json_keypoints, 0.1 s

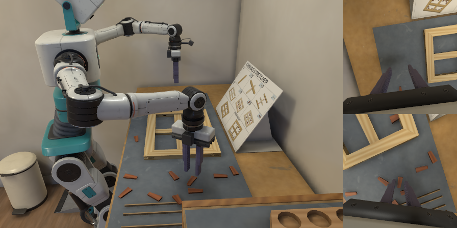R 401 -496 59, 0 0 -100, 70 -71 0, 30. L 540 160 153, 0 0 -100, -23 -97 0, 58. Base. Camera 162 -1144 613, 23 86 -45, 96 -27 -3
{"right": {"points": [400.6, -496.0, 179.2, 383.2, -477.8, 59.2, 418.5, -513.8, 59.3]}, "left": {"points": [539.5, 160.2, 273.1, 530.6, 122.0, 153.1, 548.7, 197.9, 153.0]}, "base": [0.0, 0.0, 0.000]}

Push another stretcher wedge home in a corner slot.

{"right": {"points": [401.1, -496.1, 172.7, 383.2, -477.9, 52.8, 418.6, -513.7, 52.7]}, "base": [-0.3, 0.0, 0.000]}
